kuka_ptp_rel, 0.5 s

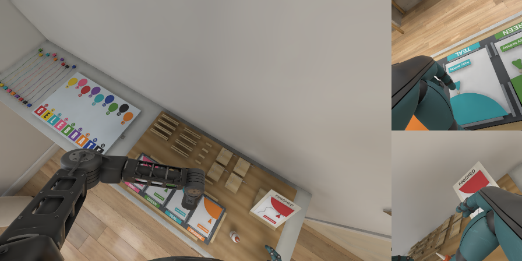R joints -37 54 -81 87 62 99 48, -23 -251 145, 63 76 -13, 77 -64 -1, 96, tips 16 -12 123, 24 106 124, 6 106 126, -10 40 66. L joints 47 22 -104 108 64 -80 -103, 203 27 77, 25 -9 -96, 93 -23 27, 49, tips 15 -3 124, 15 -92 125, 6 -44 74, -10 -40 66. Torso joints 676. Base. Head 3 69. Camera 216 3 874, 36 2 -93, 4 -100 0

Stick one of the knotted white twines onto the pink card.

L: PTP_REL {A1 -7.25, A2 -0.69, A3 13.45, A4 -12.44, A5 5.97, A6 12.99, A7 18.14}
L: GRIP(17.2)
L: SET_thumb({thumb_x 2.3, thumb_y -20.0, thumb_z -14.8})
L: SET_index({index_x 2.0, index_y 20.2, index_z -13.7})
